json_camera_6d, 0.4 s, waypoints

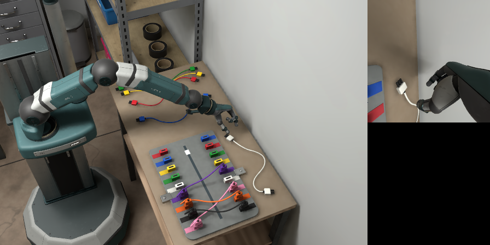R 201 20 1758, 46 84 30, 70 -55 46, 24, tips 15 20 124, 15 74 126, 6 44 74. Base. Camera 1434, 0 -65 -76
{"arm": {"position": [0.201, 0.020, 1.758], "rotation": [-0.544, 0.003, 0.839, 0.701, -0.548, 0.456], "gripper": 0.024, "thumb": [0.015, 0.020, 0.124], "index": [0.015, 0.074, 0.126], "middle": [0.006, 0.044, 0.074]}, "base": [0.000, 0.000, 0.000]}

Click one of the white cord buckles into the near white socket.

{"arm": {"position": [0.199, 0.065, 1.809], "rotation": [-0.542, 0.006, 0.840, 0.703, -0.545, 0.457], "gripper": 0.025, "thumb": [0.015, 0.020, 0.124], "index": [0.015, 0.075, 0.126], "middle": [0.006, 0.044, 0.074]}, "base": [-0.002, 0.000, 0.001]}
